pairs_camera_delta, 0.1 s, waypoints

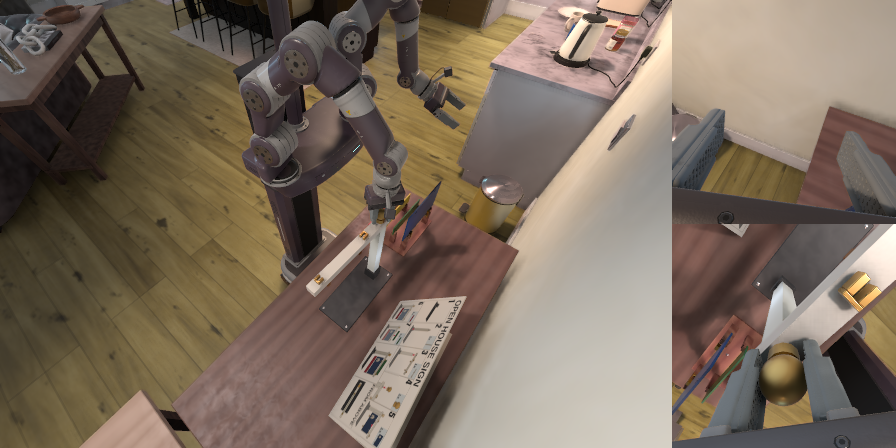R 129 -20 863, 2 57 82, -98 18 -9, 33. L 428 -385 1060, 83 52 22, -39 81 -44, 94. Base. Camera 1071, -2 -58 -81

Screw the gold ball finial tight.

R: position x=+1 y=-1 z=+1 rotation rx=+1.1 ry=+22.9 rz=+32.3 grip=-11 | L: position x=+0 y=+1 z=-1 | base forward=+0 left=+0 turn_left=+0.0
